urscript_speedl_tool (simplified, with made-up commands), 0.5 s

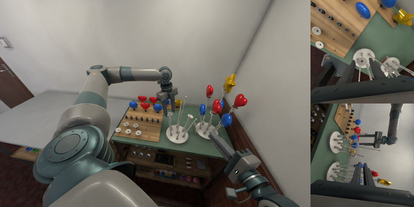R 263 411 283, -21 12 97, -2 -99 12, 9. L 96 473 504, 17 98 -12, 81 -7 58, 54. Base. Head 46 38. Camera 650, 0 62 79, 100 0 0

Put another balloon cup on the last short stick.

right: speedl(in_tool([0.000, 0.000, 0.000, 0.00, 0.00, 0.00]), a=5)
right: rq_move(236)
left: speedl(in_tool([0.058, -0.164, -0.015, 0.05, 0.13, 0.00]), a=5)
left: rq_move(148)
set_base([0.000, 0.000, 0.000])
set_head([0.00, 0.00])
